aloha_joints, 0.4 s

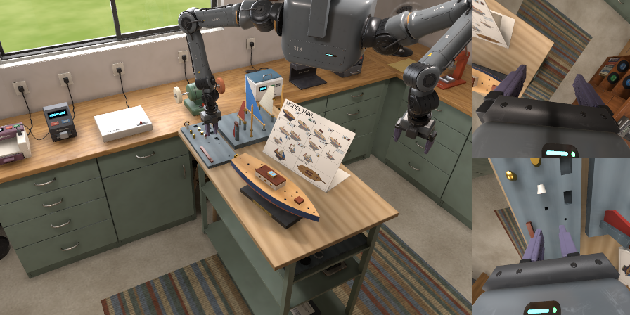R joints 41 83 -128 103 -3 -18 40, 74 -496 101, 0 0 -100, -82 57 0, 32. L joints -23 130 0 128 -62 26 124, 266 428 459, -34 4 -94, 21 98 -3, 94. Torso joints 773. Base. Camera 1525 402 1237, -71 -37 -61, -46 89 0
[-0.406, 2.268, -0.003, 2.238, -1.084, 0.457, 2.163, 1.00, 0.708, 1.446, -2.239, 1.794, -0.044, -0.319, 0.703, 0.34, 0.773, 0.000, 0.000, 0.000]

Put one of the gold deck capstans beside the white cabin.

[-0.407, 2.269, -0.003, 2.237, -1.084, 0.457, 2.163, 1.00, 0.465, 1.438, -2.155, 1.550, 0.118, -0.101, 0.674, 0.34, 0.773, 0.000, 0.000, 0.000]
